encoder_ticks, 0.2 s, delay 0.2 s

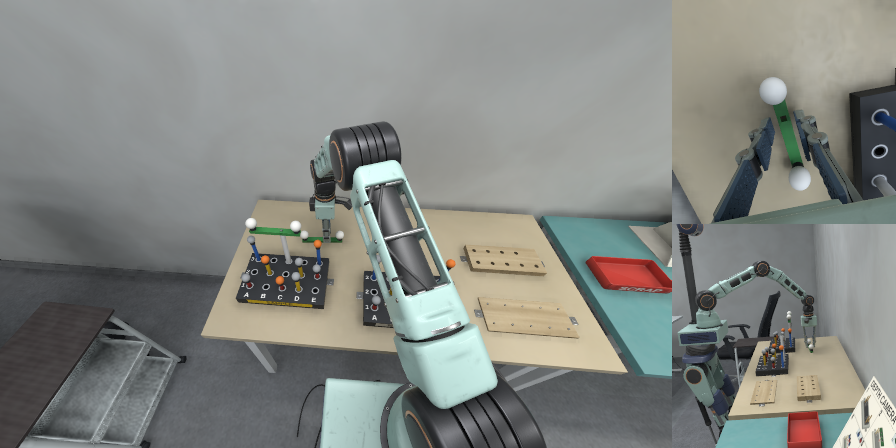R joints -22 62 -1 72 1 47 -73, 599 214 43, -1 -1 -100, -100 -6 1, 31. Torso joints 422. Base. Camera -1 141 757, 67 5 -74, 7 -100 0
1801,2749,2031,2865,2062,2584,1215,31,422,0,0,2048

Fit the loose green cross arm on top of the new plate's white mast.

1803,2772,2033,2857,2060,2566,1216,31,422,0,0,2048
